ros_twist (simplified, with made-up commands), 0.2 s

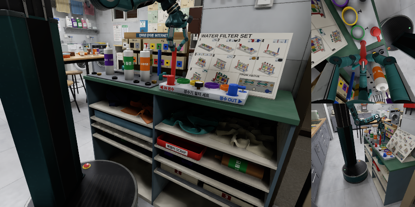R 417 241 948, 0 0 -100, -99 -10 0, 17, tips 0 -17 151, 15 8 150, -14 8 151. Base. Camera 384 -621 983, -6 94 -35, 100 7 2

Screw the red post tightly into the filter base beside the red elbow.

twist: {linear: {x: 0.000, y: 0.003, z: -0.001}, angular: {x: -0.02, y: 0.02, z: -1.03}}
gripper: {position: 0.001}
thumb: {thumb_x: 0.000, thumb_y: 0.031, thumb_z: -0.019}
index: {index_x: -0.034, index_y: -0.020, index_z: -0.029}
middle: {middle_x: 0.032, middle_y: -0.019, middle_z: -0.033}
cmd_vel: {linear: {x: 0.000, y: 0.000}, angular: {z: 0.00}}
